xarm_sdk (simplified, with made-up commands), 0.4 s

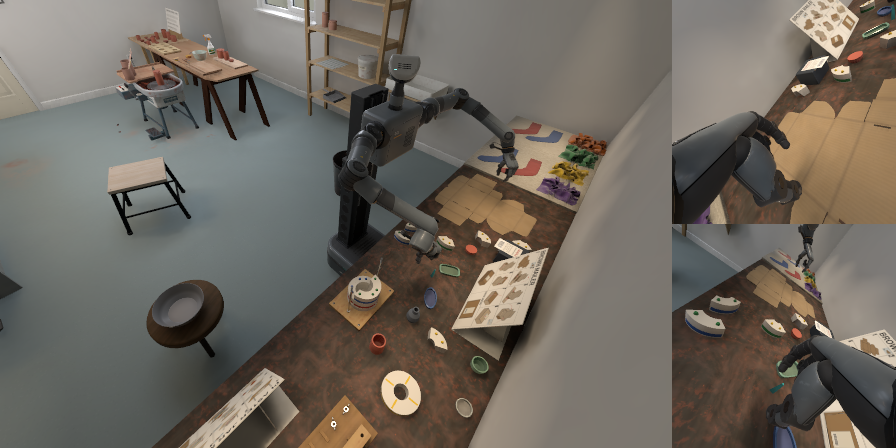R 541 -293 887, -1 1 -100, 18 98 1, 32, tips 17 14 123, 27 79 125, 6 44 75, -13 41 67. L 518 539 907, 3 -4 -100, -90 44 -5, 31, tips 16 -14 123, 26 -78 125, 6 -44 75, -13 -40 66. Base. Camera 787 -1113 1859, -48 50 -72, 69 72 4
right.set_servo_cartesian([541.4, -293.1, 886.9, 179.7, -0.4, 169.8])
right.set_gripper_position(279)
right.move_thumb(16.8, 13.5, 123.1)
right.move_index(26.5, 79.4, 124.9)
right.move_middle(5.6, 43.7, 74.9)
right.move_ring(-13.1, 40.6, 67.0)
left.set_servo_cartesian([517.8, 539.4, 907.1, -177.4, -1.0, -116.3])
left.set_gripper_position(274)
left.move_thumb(16.5, -13.7, 123.1)
left.move_index(26.4, -78.2, 124.7)
left.move_middle(5.6, -44.0, 74.7)
left.move_ring(-13.1, -39.9, 66.2)
base.move(0.0, 0.0, 0.0)

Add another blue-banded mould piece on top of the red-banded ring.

right.set_servo_cartesian([495.7, -183.2, 873.1, 179.7, -0.3, 195.3])
right.set_gripper_position(282)
right.move_thumb(16.9, 13.2, 123.1)
right.move_index(26.3, 79.6, 124.9)
right.move_middle(5.6, 44.2, 74.6)
right.move_ring(-13.3, 40.6, 66.2)
left.set_servo_cartesian([517.6, 539.6, 906.9, -177.3, -1.1, -116.3])
left.set_gripper_position(273)
left.move_thumb(16.5, -13.4, 123.2)
left.move_index(26.3, -78.5, 124.7)
left.move_middle(5.6, -43.7, 74.3)
left.move_ring(-13.2, -39.9, 66.1)
